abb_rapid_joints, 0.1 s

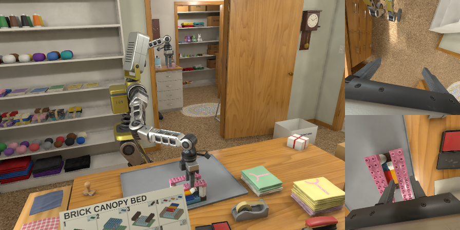R joints -38 68 51 61 -111 91 -46, 194 -719 128, 0 0 -100, 4 -100 0, 41. L joints -14 138 35 80 136 -106 19, 386 337 527, 0 0 -100, 0 100 0, 110. Torso joints 429. Base. Camera -92 -1557 795, 24 91 -35, 96 -27 -4
T_ROB_R: MoveAbsJ [-37.5,67.9,50.9,61.5,-110.6,91.0,-46.5], vmax, fine, tool0;
T_ROB_R: g_MoveTo 40.7;
T_ROB_L: MoveAbsJ [-14.3,138.5,34.5,80.3,135.7,-106.3,18.7], vmax, fine, tool0;
T_ROB_L: g_MoveTo 110.0;
Set_torso [428.6];
Set_base [0.0,0.0,0.0];

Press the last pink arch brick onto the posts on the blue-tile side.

T_ROB_R: MoveAbsJ [-41.9,65.4,61.2,70.6,-112.9,98.6,-43.0], vmax, fine, tool0;
T_ROB_R: g_MoveTo 46.7;
